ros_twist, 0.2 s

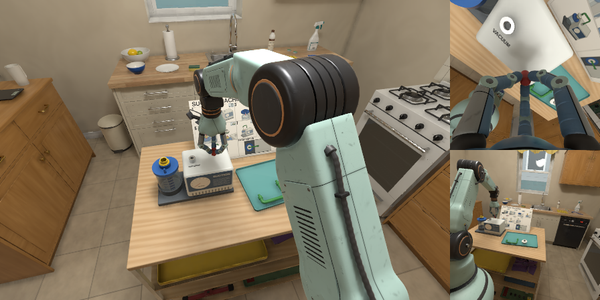R 560 27 225, 0 0 -100, 16 -99 0, 13, tips 0 -14 146, 13 7 146, -13 7 146. Base. Camera 48 180 704, 69 -27 -67, -36 -93 0

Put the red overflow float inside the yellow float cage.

twist: {linear: {x: 0.071, y: 0.224, z: 0.037}, angular: {x: -0.01, y: 0.00, z: -0.03}}
gripper: {position: 0.000}
thumb: {thumb_x: 0.000, thumb_y: 0.000, thumb_z: 0.000}
index: {index_x: 0.000, index_y: 0.000, index_z: 0.000}
middle: {middle_x: 0.000, middle_y: 0.000, middle_z: 0.000}
cmd_vel: {linear: {x: 0.000, y: 0.000}, angular: {z: 0.00}}
